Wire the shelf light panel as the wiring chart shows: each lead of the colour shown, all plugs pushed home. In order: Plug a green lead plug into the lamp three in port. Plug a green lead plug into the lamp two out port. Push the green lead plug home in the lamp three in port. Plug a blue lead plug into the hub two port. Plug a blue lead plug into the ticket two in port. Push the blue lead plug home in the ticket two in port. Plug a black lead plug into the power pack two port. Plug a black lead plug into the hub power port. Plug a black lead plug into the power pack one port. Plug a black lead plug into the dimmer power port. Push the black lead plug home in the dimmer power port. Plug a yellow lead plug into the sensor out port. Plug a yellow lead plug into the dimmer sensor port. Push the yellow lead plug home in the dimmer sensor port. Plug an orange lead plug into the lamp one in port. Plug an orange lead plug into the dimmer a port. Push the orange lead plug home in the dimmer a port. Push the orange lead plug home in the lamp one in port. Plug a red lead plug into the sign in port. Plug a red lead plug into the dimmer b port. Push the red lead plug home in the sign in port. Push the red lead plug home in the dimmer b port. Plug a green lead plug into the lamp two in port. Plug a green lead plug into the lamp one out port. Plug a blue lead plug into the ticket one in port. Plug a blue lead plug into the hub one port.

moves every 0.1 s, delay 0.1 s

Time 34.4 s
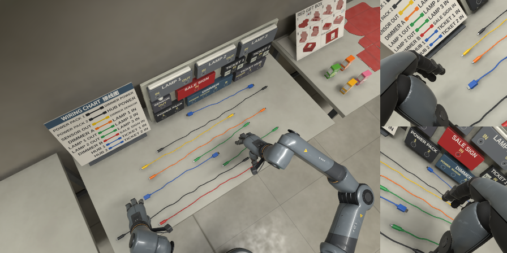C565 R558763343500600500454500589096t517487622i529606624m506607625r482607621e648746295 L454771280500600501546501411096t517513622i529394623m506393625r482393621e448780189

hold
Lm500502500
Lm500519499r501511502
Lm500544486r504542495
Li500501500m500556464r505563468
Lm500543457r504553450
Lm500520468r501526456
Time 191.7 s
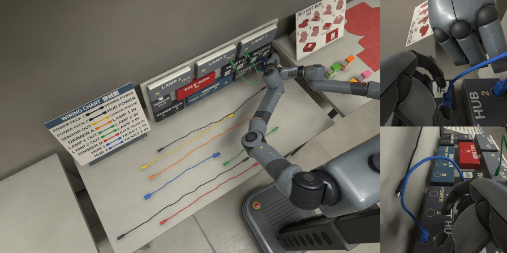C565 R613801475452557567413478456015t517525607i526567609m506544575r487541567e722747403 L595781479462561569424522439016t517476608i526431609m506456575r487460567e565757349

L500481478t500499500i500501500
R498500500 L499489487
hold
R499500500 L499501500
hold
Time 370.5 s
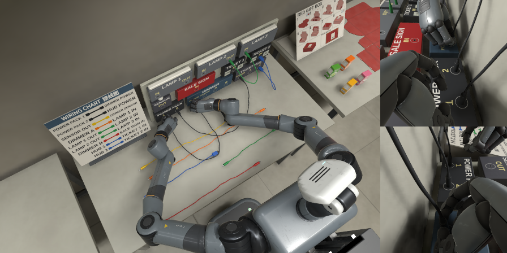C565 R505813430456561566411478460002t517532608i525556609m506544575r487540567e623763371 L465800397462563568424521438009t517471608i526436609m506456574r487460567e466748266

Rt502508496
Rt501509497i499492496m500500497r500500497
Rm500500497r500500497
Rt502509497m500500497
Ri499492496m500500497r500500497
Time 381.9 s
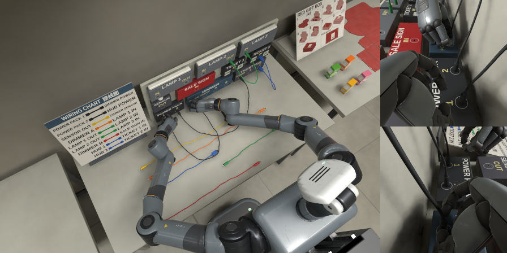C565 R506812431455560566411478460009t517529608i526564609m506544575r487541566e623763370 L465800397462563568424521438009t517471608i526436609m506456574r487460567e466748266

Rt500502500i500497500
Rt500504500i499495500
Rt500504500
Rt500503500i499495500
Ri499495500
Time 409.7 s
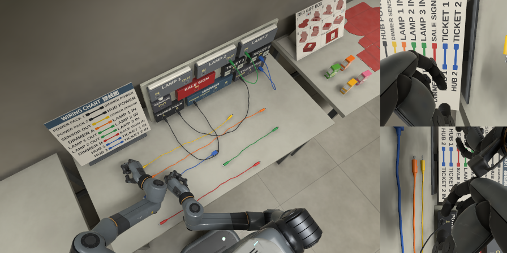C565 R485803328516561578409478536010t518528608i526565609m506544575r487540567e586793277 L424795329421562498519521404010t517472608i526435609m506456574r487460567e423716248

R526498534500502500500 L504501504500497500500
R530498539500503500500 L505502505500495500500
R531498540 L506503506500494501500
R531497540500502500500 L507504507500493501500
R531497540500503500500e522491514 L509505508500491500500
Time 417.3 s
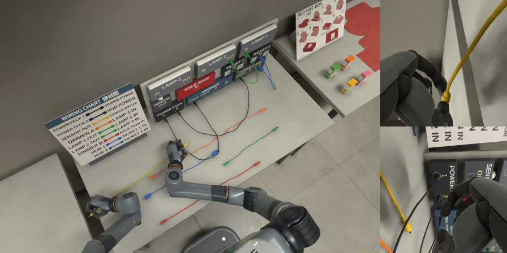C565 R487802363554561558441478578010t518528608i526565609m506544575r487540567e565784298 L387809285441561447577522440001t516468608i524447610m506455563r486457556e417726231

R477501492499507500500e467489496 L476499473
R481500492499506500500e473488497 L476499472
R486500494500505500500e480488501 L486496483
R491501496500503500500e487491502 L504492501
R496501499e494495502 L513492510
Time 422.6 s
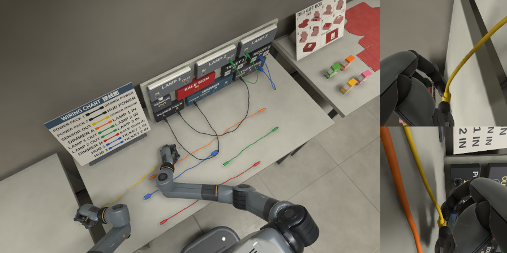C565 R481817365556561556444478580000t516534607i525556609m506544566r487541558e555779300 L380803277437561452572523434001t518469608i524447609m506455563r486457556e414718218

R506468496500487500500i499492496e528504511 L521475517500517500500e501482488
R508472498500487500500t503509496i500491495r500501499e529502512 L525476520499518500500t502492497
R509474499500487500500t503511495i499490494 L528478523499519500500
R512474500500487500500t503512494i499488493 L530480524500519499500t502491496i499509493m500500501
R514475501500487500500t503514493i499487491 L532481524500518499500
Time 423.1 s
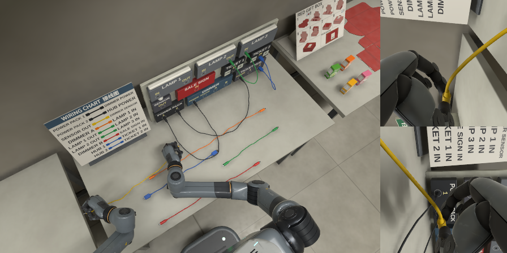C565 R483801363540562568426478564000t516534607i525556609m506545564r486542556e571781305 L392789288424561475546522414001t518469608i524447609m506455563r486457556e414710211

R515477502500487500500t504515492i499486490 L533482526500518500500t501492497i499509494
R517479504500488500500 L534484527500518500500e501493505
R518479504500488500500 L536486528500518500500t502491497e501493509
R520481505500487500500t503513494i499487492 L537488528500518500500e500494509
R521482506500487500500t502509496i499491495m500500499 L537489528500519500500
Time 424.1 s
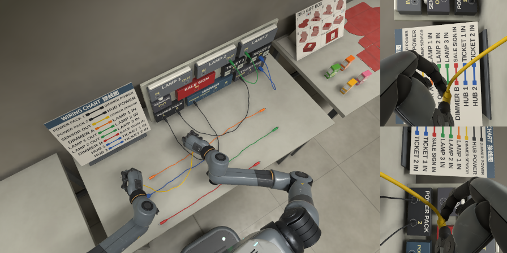C565 R504779369502562579404479520000t516534607i525556609m506545563r486543556e612770311 L431775320426561530479521405001t517469608i524447609m506455564r486457556e415706220

R524496510500491500500t502507497i499493496 L521506517500512499500t502491496i499509494m500500499
R514498506 L511504509500507499500t502489495i499510493
R504499502500499500500 Lt502490496i499509494
Lt502491497i499508495
hold
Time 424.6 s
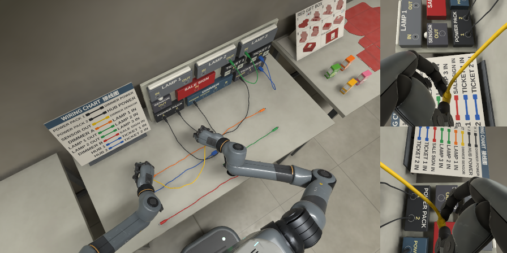C565 R514777373492562578403479507000t516534607i525556609m506545563r486543556e626760310 L442777328433561543462522410001t517469608i524447609m506455563r486457556e416707225

hold
hold
B500500498
B499500492
B497500483
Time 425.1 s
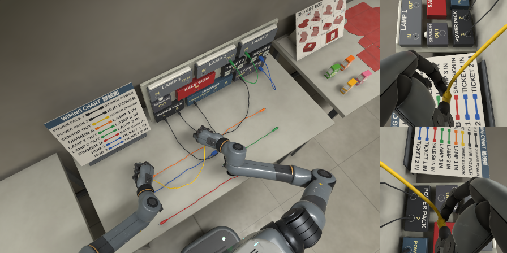C565 R514777373492562578403479507000t516534607i525556609m506545563r486543556e626760310 L441777328433561543462522410001t517469609i524447609m506455563r486457556e416707225

B495500474
L502499500 B494500466
R502500500 B493500459
L501500500 B492500452
R501500500 B491501445
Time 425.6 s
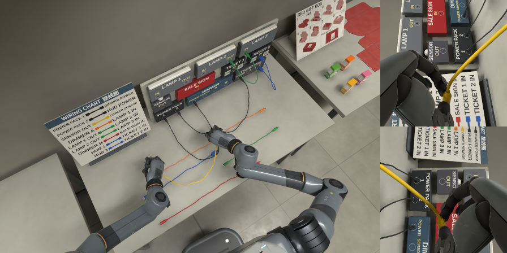C565 R531777373501562579404479517000t516534607i525556609m506545563r486543556e636760299 L454777336438561550453522415001t517469609i524447609m506455563r486457556e418707236

L501500500 B490501439
R501499499 B488501434
B487501430
B487501426
B487501423
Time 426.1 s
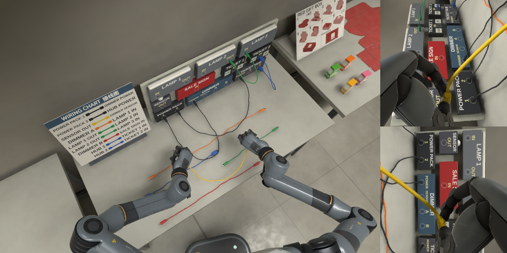C565 R570777367519562576411479540000t516534607i525556609m506545563r486543556e654760269 L487777349452561563434522428001t517469609i524447609m506455563r486457556e428707260

R501500500 B486501421
L501500500 B486501419
B486501418
B486501419
B486501420
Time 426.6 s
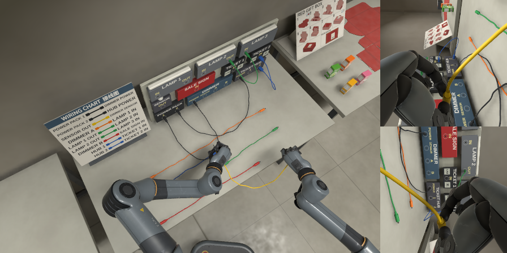C565 R616777345541562567427479565000t516534607i525556609m506545563r486543556e667760227 L531777354473561575415522452001t517469609i524447609m506455563r486457556e449707287

B486501423
B487501426
B488501430
R499500500 B489501434
B490501440
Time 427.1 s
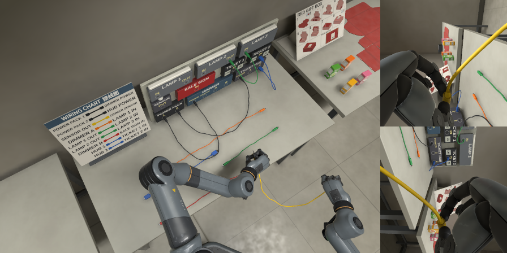C565 R652777312559562552449479583000t516534607i525556609m506545563r486543556e666760184 L573777345496561579405522478001t517469609i524447609m506455563r486457556e475707305

L499500500 B490501446
R499499501 B491501453
L498499500 B493501460
R499500501 B495501468
B496501476
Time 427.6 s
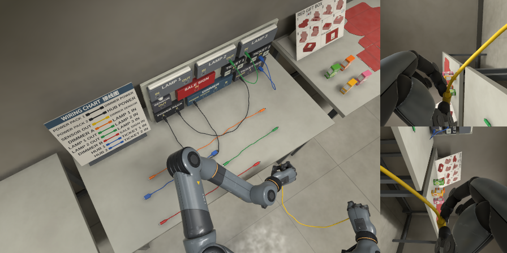C565 R670777284568562539466479592000t516534607i525556609m506545563r486543556e659760156 L599777332512561579402522498001t517469609i524447609m506455563r486457556e495707313

B497501484
R499500501 L499500501 B499501492
B503501500
B512501507
Rt503507497 L500501502 B523501513
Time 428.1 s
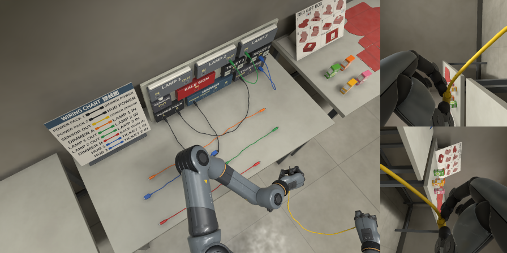C565 R674777277570562536471479593000t516534607i525556609m506545563r486543556e656760150 L606777328516561578402522503001t517469609i524447609m506455563r486457556e500707314

Rt503508496 Lt502490496m500500501 B535501517
Rt503507497 Lt502491496 B545501521
R501501503 B553501526
L500501502 B558502531
B562502534
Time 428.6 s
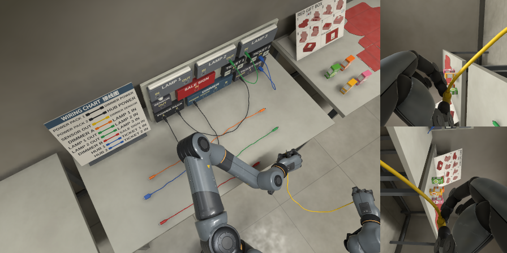C565 R678777305567562542463479591000t517534608i525556609m506545563r486543556e671760177 L606777350509561579403522495001t517469609i524447609m506455564r486457556e502707327

B564502535
B564502534
B561502534
B556502532
B549501527
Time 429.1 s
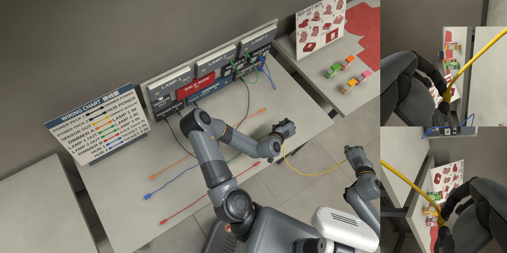C565 R681777352560562550451479585000t517534608i525556609m506545563r486543556e691760223 L603777387498561579404522481001t517469609i524447609m506455564r486457556e503707349

B540501522
B529501516
R500499497 L501498497 B518500510
B507500503
B501500505
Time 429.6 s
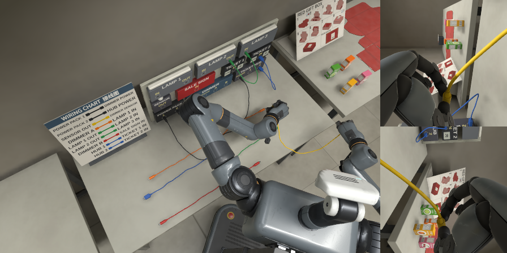C565 R679777379556562555445479581000t517534608i525556609m506545563r486543556e700760251 L599778407492561579406522474001t517469609i524447609m506455564r486457556e502707362

R500498497 L499498497 B499500515
B500500527
R498500502 L498501502 B500500538
B500500545
L498500500 B500500551
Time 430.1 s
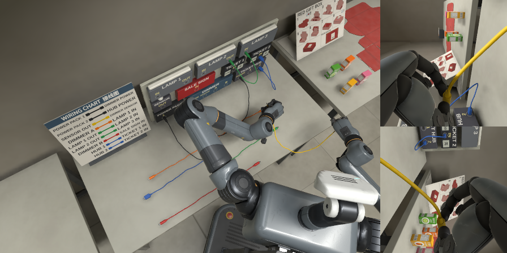C565 R672777384553562558440479577000t517534608i525556609m506545563r486543556e700760259 L590777408487561578408522468001t517469609i524447609m506455564r486457556e496707357

R499499499 B500500558
B500500564
B500500569
B500500573
L499500500 B500500577
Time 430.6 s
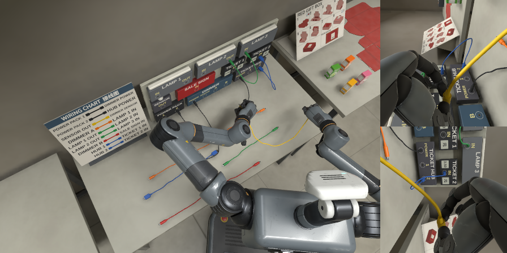C565 R640777402538562569424479561000t517534608i525556609m506545563r486543556e697760287 L555777406470561573418522448001t517469609i524447609m506455564r486457556e476707335

B499500580
B499500581
B500500581
R499500500 B500500579
B500500576
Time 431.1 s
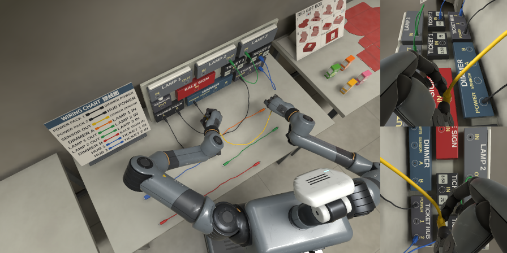C565 R595777413516562577409479536000t517534608i525556609m506545563r486543556e683760320 L512777392449561561437522426001t517469609i524447609m506455564r486457556e458707300

B500500572
R501499499 B500500566
B499501560
B499501553
B500501546
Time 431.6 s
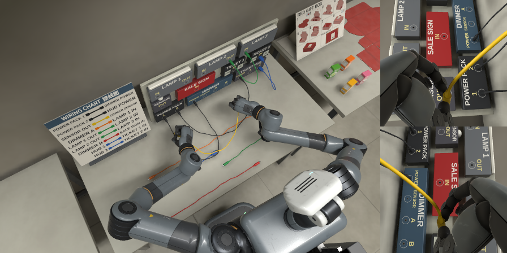C565 R553777412495562578403479511000t517534608i525556609m506545563r486543556e663760345 L479777369435561546459522412001t517469609i524447609m506455564r486457556e451707267

R501500500 B500501538
R501500501 L501500501 B500501528
B500501519
R502500500 B500501509
R502500501 L501499501
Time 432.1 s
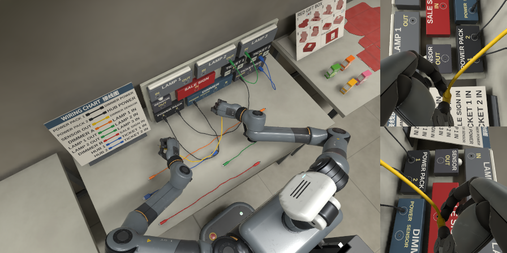C565 R533777407485562577402479497000t517534608i525556609m506545563r486543556e651760356 L466777355429561536471522407001t517469609i524447609m506455564r486457556e451707250

hold
hold
L500500500
hold
hold
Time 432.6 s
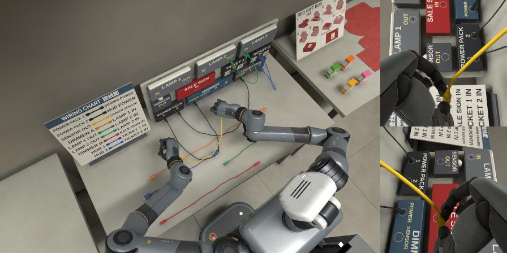C565 R533777407484562577402479497000t517534608i525556609m506545563r486543556e651760356 L466777355429561536471522407001t517469609i524447609m506455564r486457556e451707249

R498500507500497500500 L501499511500505500500 B500500500
R496502514500493500500 L501499523500510500500
R494511520500490500500 L501499532500514500500i499507496
R493521523500488500500 L501498538500517500500t502490495i500508495
R492527525499487500500t501508496 L501498540500518499500t502489494i499509494
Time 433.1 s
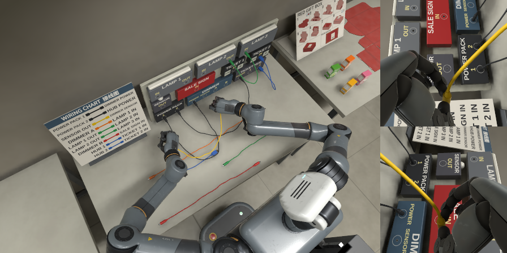C565 R531780414476562575403479486000t517534608i525556609m506545563r486543556e651756358 L466776366436560547456522413001t517469608i524447610m506455564r486457556e451708252

R492531525499487501500t501510495i499491495 L501498540500518499500t502487494i499511493
R492533524500487501500t502511494i499490494 L502498539500518499500t503486493i499512492
R493534523500488500500t503513494i499489493 L502498538500518500500t503484492i499514491
R494528520500490500500t503514493i499487492 L501499532500515500500t504483491i499515489
R495520515500492500500t504516492i499486491 L499500524500511499500
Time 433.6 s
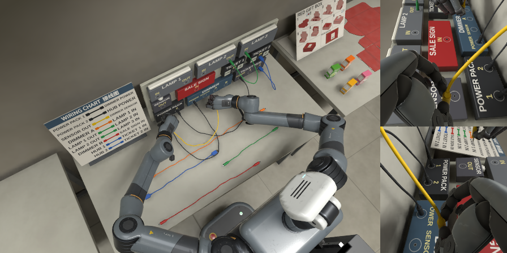C565 R526798427459562567409479464000t516534607i525556609m506545563r486543556e645751366 L468775389454560565430521432001t516468608i524447610m506455564r486457556e452719260

R498509507t503514493i499487492 L499499512
R500502502t503509496i499491495
Rt503507497i500493496 L501498499t504485493i499514491
Lt503489495i499510494m500500499
Lt503492496i500508495
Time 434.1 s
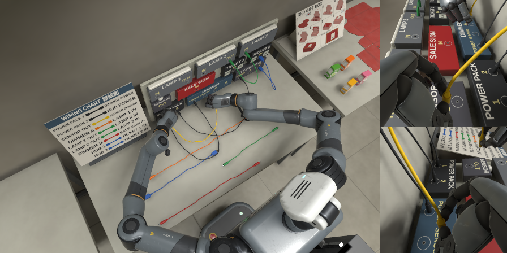C565 R525801430455562564411478459000t517534608i525556610m506545563r486543556e640748370 L467775393460561568426522437001t516468608i524447610m506455564r486457556e454730262

hold
R500499499500499500500
R500499499
hold
hold
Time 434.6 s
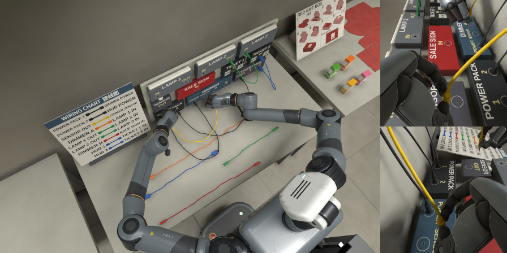C565 R525801430455562564412479458000t517534608i525556610m506545563r486543556e640747370 L467775393460561568426522437001t517469608i524447610m506455563r486457556e454731262

L499500500
hold
hold
hold
hold
R499509503500501500500t502510495i499490494m500500501 L503507506500501500500t502488495i499510493m500500501
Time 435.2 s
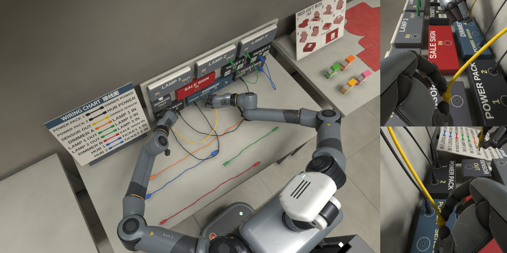C565 R525801430455562564412478458000t517534608i525556610m506545563r486543556e640747370 L467775393460561568426522437001t517469608i524447610m506455563r486457556e454731262

R498518507t502512494i499489493 L506515513t503487494i499511492
R497521509500501500500t502513494i499488493 L507518517t503485493i499513491
R497517510t503513494 L505514517t503487494i499512492
R497511508 L502509512500501501500
R497505506 L499504507
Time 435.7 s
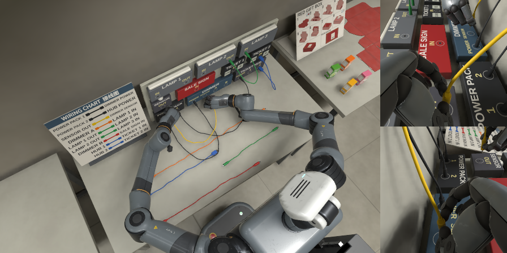C565 R523810434456562565411478460000t516534608i525556610m506545564r486543556e636752369 L469782401460561569425522437001t516468608i524447610m506455564r486457556e458738268

R497501505 L497501506
R497500505 L497500506
R498501503
L500500501
R500499500
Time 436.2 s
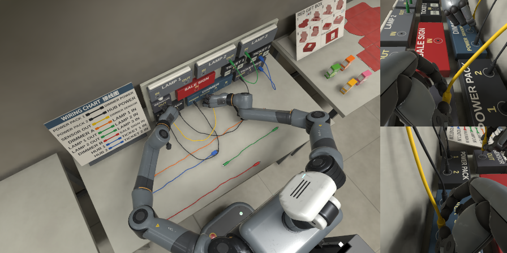C565 R522811437456562565411478460000t516534608i525556610m506545564r486543556e632752371 L468783403461561569425522438001t516468608i524447610m506455564r486457556e460742271

hold
hold
hold
R500501502 L500500502
R499502503 L499500504
R498501503 L498499504
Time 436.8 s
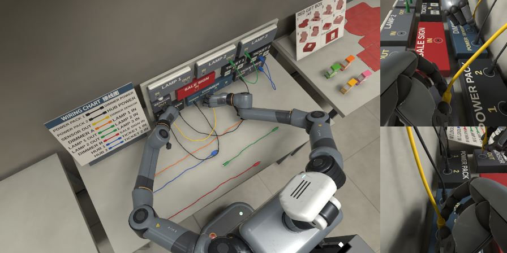C565 R522811437456562565411479460000t516534608i525556610m506545564r486543556e632752371 L468783404461561569425522438001t516468608i524447610m506455564r486457556e460742271

R498501503 L498500503
R499500503 L498499503
R498499503 L498500503
R498499504t504514493i499487492
R498500504t504516492i499485490 L499501502
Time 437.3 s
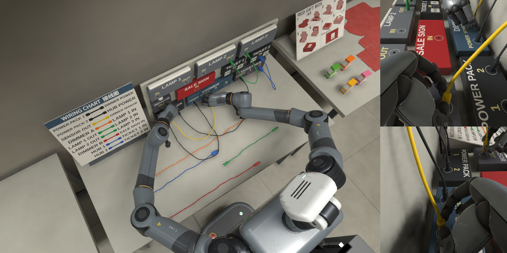C565 R521811438456562565411478460000t517534608i525556610m506545564r486543556e630752372 L467783406461561569425522438001t516468608i524447610m506455564r486457556e461743273

Rt504519490i499483488
Rt504521488i498481486
Rt505523486i499479484 Lt503485493i499513491
Rt506525484i498477482
Lt504483492i499515489
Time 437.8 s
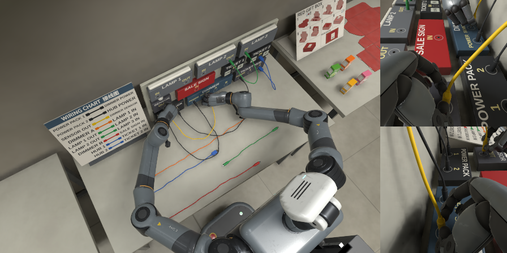C565 R521811439456562565411478460000t516534608i525556610m506545564r486543556e629752372 L467783406460561569425522438001t517468608i524447610m506455564r486457556e461743273

Lt504481490i499517487
Lt505478488i499519485
Lt504483491i499515488m500500499
Lt504483492i499515489
L499500501t504482491i499516488
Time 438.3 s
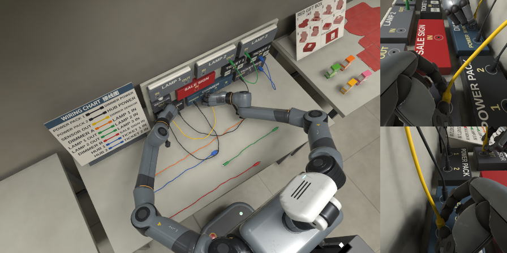C565 R521811439456562565411478460000t516534608i525555610m506545564r486543556e629752372 L467783406460560569425522438001t517468608i524447610m506455563r486457556e461743273

L498500502t503486494i499512492
R499501503 L497500502t503487494
R498501503 L497500502t504484493i499514490
L496500503t504482491i499516488
R498501504 L496501504t504479489i498518486
